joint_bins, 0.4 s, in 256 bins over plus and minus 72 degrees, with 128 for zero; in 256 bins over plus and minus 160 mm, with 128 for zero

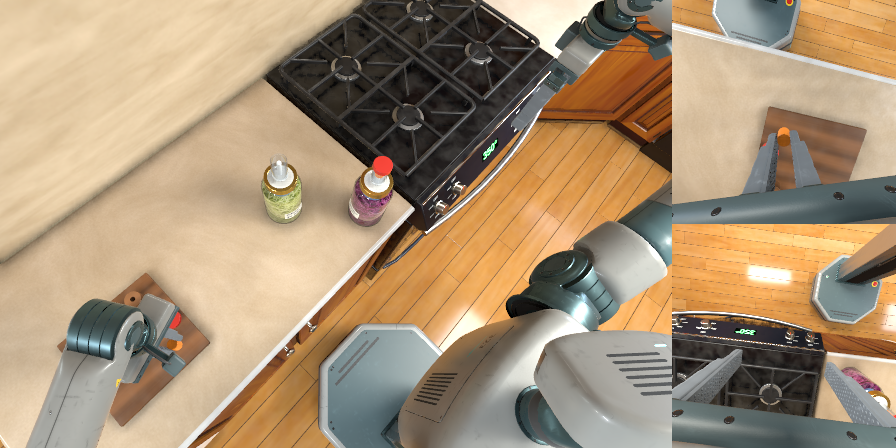R joints 21 118 5 116 -54 102 -154, 335 -501 329, 0 0 -100, 0 100 0, 128. L joints 99 59 -90 116 -82 95 -99, 527 325 118, 0 0 -100, -40 92 0, 19. Torso joints 701. Base. Camera 306 179 913, 20 -31 -93, -71 -70 8

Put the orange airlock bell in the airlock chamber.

128 128 128 128 128 128 128 255 134 107 131 118 136 131 140 27 128 128 128 128
